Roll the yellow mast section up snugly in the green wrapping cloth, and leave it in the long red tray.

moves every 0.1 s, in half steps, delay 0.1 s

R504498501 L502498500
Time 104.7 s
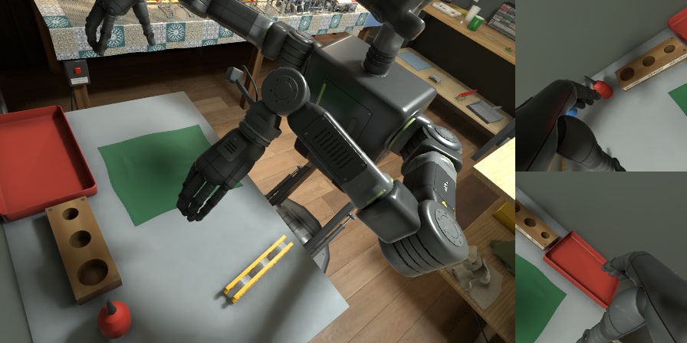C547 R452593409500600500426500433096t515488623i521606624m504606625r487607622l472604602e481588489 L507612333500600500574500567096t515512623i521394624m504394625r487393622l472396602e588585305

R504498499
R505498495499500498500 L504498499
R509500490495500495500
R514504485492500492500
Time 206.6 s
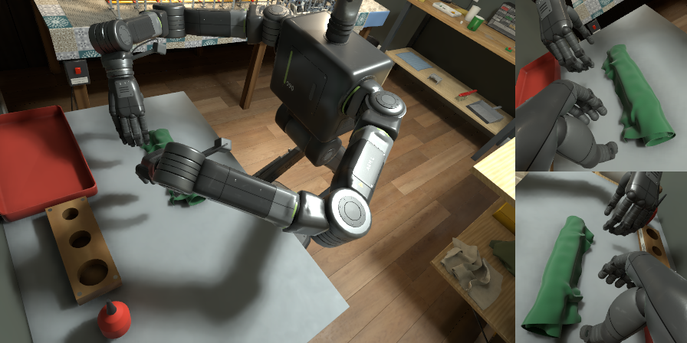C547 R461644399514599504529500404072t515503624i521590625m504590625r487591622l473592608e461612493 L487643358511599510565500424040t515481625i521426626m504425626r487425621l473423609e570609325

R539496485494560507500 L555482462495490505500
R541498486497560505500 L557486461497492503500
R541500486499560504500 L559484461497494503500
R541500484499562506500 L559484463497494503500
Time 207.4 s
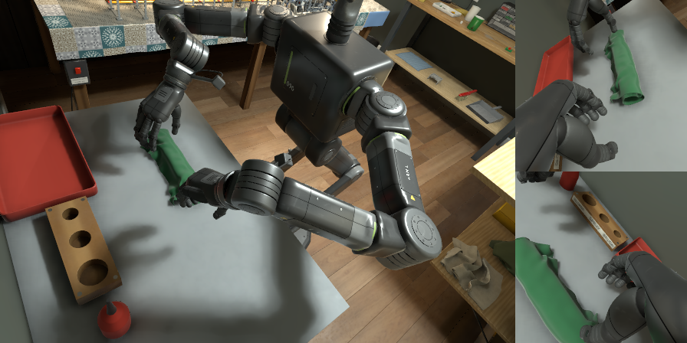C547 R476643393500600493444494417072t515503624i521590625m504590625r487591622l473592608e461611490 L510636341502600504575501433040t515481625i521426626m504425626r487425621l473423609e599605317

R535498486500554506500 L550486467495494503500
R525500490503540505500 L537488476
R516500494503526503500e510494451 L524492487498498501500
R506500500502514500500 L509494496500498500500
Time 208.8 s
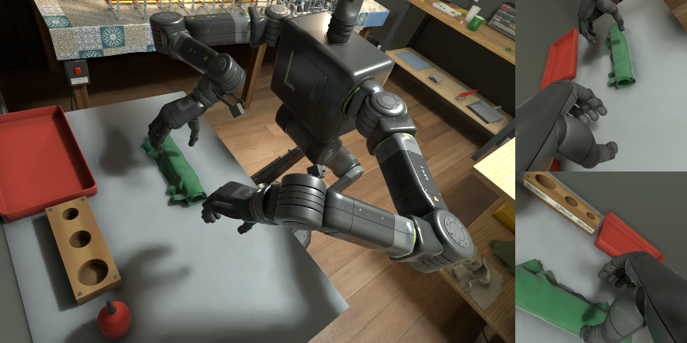C547 R483643389493600495415491449072t515503624i521590625m504590625r487591622l473592608e464611469 L521633333500600501578501438040t515481625i521426626m504425626r487425621l473423609e612604317

R501510504500498500500
R503524505500496500500
R503540505500494500500
R503552503500494500500
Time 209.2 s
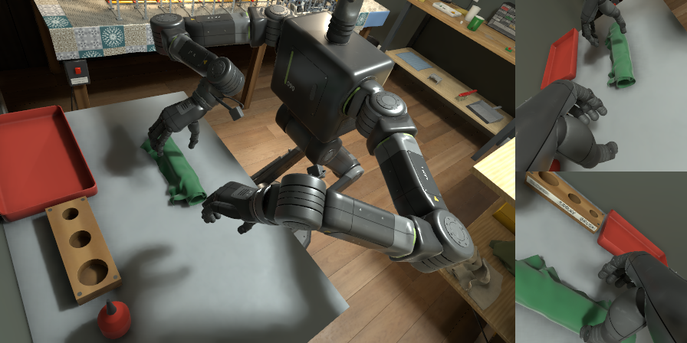C547 R484647390493600495416491447072t515503624i521590625m504590625r487591622l473592608e464613470 L521633333500600501578501438040t515481625i521426626m504425626r487425621l473423609e612604317

R501558502500496500500
R501552502
R501538502e502514507
R501524504
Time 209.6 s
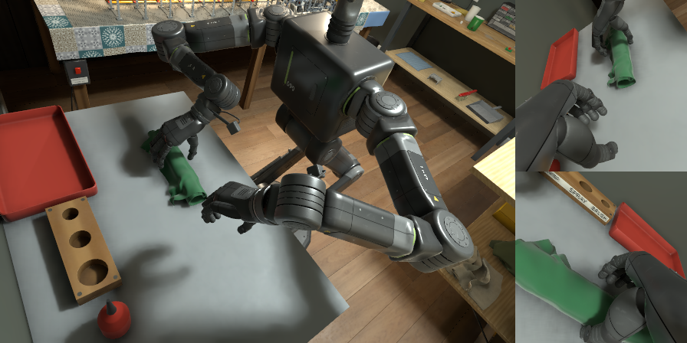C547 R484659390493600496417492445072t515503624i521590625m504590625r487591622l473592608e465619472 L521633333500600501578501437040t515481625i521426626m504425626r487425621l473423609e612604317

R500510502
hold
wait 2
Rt500506500i500493500m500495500r500495500l500495501
hold
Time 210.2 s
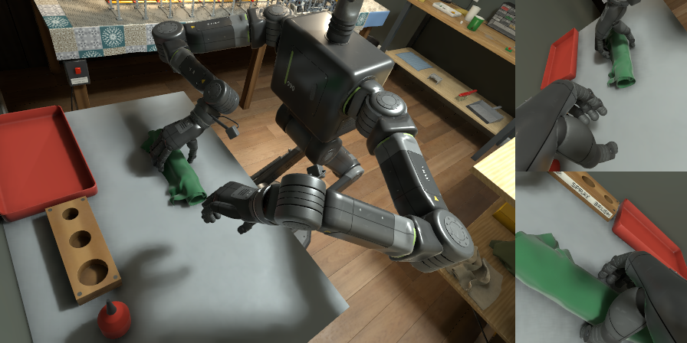C547 R484661390493600495417491445072t515503624i521590625m504590625r487591622l473592608e466620473 L521633333500600501578501438040t515481625i521426626m504425626r487425621l473423609e612603317

Rt500506500i500494500m500495500r500495500l500495501
Rt500505500i500494500m500495500r500495500l500495500
Rt500505500i500494500m500495500r500495500
Rt500504500m500495500r500495500l500496500
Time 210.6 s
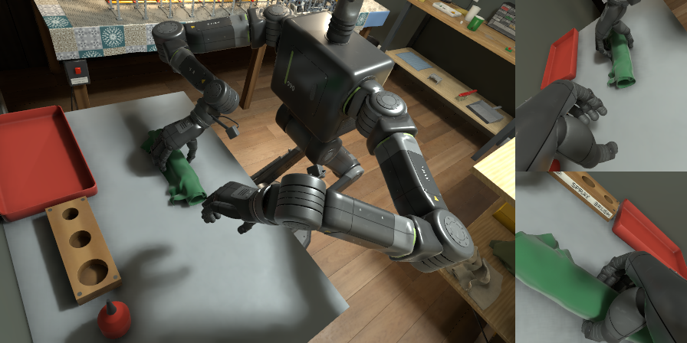C547 R484661390493600495417491445058t515510624i521582625m504584625r487585622l473585610e466620473 L521633333500600501578501438040t515481625i521426626m504425626r487425621l473423609e612603317

Rt500504500i500495500m500495500r500495500l500496500
Rt500504500i500495500m500495500r500495500l500496500
Rt500504500m500495500r500495500l500496500
Rt500504500i500496500m500495500r500495500l500496500
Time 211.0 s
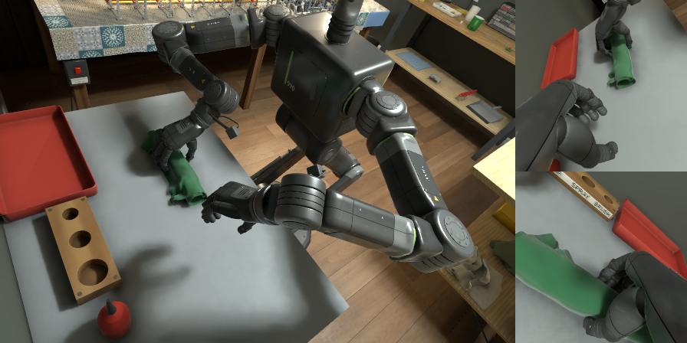C547 R484661390493600495417491445045t515516624i521574625m504577625r487578622l473579609e466620473 L521633333500600501578501438040t515481625i521426626m504425626r487425621l473423609e612603317

Rt500504500i500496500m500495500r500495500l500496500
Rt500504500i500496500m500495500r500495500l500496500
Rt500504500i500496500m500495500r500495500l500496500
Rt500504500i500496500m500495500r500495500l500496500
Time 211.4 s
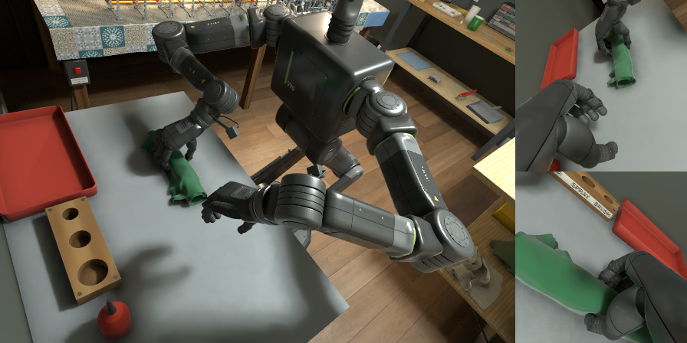C547 R484661390493600495417491445036t515519624i521570625m504571625r487572622l473574609e466620473 L521633333500600501578501438040t515481625i521426626m504425626r487425621l473423609e612603317

Rt500505500i500496500m500495500r500495500l500496500
Rt500506500i500495500m500494500r500495500l500495500
Rt500502500i500495500m500494500r500494500l500495500
Ri500494499m500493499r500494499l500495500
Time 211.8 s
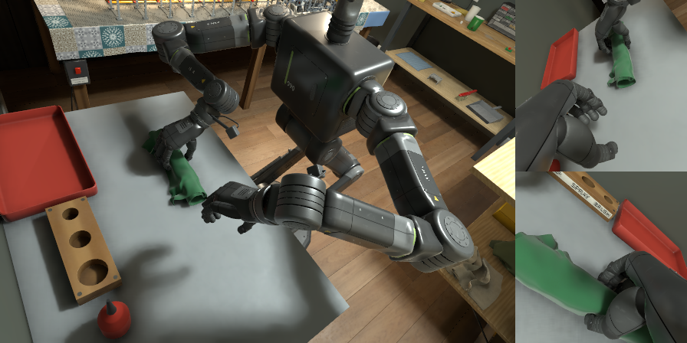C547 R484661390493600495417491445034t515519625i521568626m504567626r487567622l473568609e465620473 L521633333500600501578501438040t515481625i521426626m504425626r487425621l473423609e612603317

Ri500493499m500492498r500493499l500495500
Ri500493500m500492499r500493499l500494500
Rt499505499m500498499l500494500
Ri499493499r501494499l500494500
